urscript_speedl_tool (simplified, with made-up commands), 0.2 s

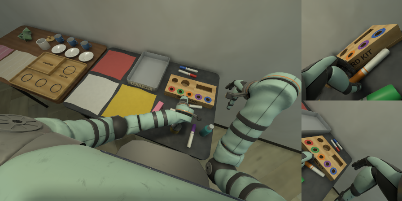R 312 423 264, 0 100 0, 30 0 96, 81, tips 13 -10 103, 18 89 104, 3 90 105. L 186 637 344, 13 97 20, -14 22 -97, 26, tips 13 -20 105, 18 -59 105, 3 -58 105. Base. Head 17 57. Camera 655, -1 86 51, 100 1 0

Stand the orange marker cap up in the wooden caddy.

right: speedl(in_tool([0.000, 0.000, 0.000, 0.00, 0.00, 0.00]), a=5)
right: rq_move(0)
right: set_thumb([0.000, 0.000, 0.000])
right: set_index([0.000, 0.000, 0.000])
right: set_middle([0.000, 0.000, 0.000])
left: speedl(in_tool([-0.002, 0.003, 0.011, 0.00, 0.00, 0.00]), a=5)
left: rq_move(170)
left: set_thumb([0.000, 0.000, 0.000])
left: set_index([0.000, 0.000, 0.000])
left: set_middle([0.000, 0.000, 0.000])
set_base([0.000, 0.000, 0.00])
set_head([0.00, 0.00])
